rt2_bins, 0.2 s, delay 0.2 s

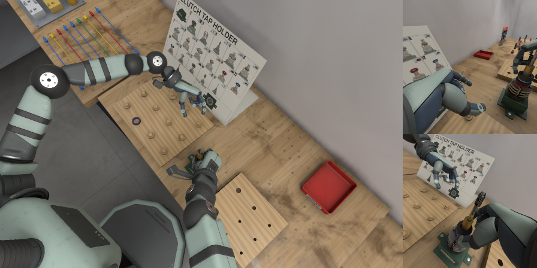R 470 -107 139, 3 48 -88, 100 -5 1, 24, tips 13 14 104, 13 65 105, 5 37 58, -9 34 51. L 582 14 137, -48 -52 -70, -73 68 0, 31, tips 13 -9 104, 13 -70 105, 6 -36 62, -8 -34 56. Base. Camera 325 -253 847, 28 26 -93, 63 -77 -3

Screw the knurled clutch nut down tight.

0 129 128 127 128 128 216 177 128 128 128 128 128 128 128 128 128 128 128 128 128 128 128 128 128 128 156 128 128 128 128 128 128 128 128 128 128 128 128 128 128 128
